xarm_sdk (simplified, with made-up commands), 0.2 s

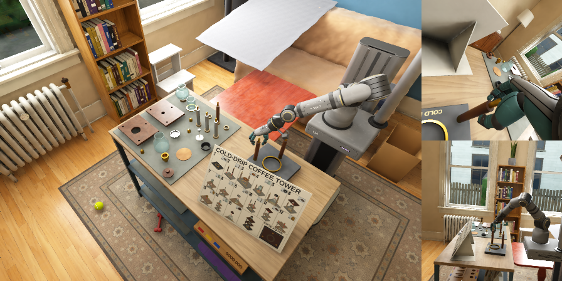R 454 -202 155, 0 0 -100, 63 -78 0, 31, tips 13 17 105, 18 62 105, 3 61 105. Base. Camera 1162 181 1063, -47 -46 -75, -70 72 -1
arm.set_servo_cartesian([453.9, -201.6, 154.5, -179.9, 0.0, 39.0])
arm.set_gripper_position(329)
arm.move_thumb(12.8, 17.5, 104.6)
arm.move_index(17.6, 61.6, 105.2)
arm.move_middle(3.5, 60.9, 105.3)
base.move(0.0, 0.0, 0.0)

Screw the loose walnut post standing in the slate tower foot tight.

arm.set_servo_cartesian([454.3, -201.9, 154.2, -179.9, 0.0, 43.2])
arm.set_gripper_position(331)
arm.move_thumb(12.9, 17.6, 104.6)
arm.move_index(17.5, 61.6, 105.2)
arm.move_middle(3.5, 61.2, 105.0)
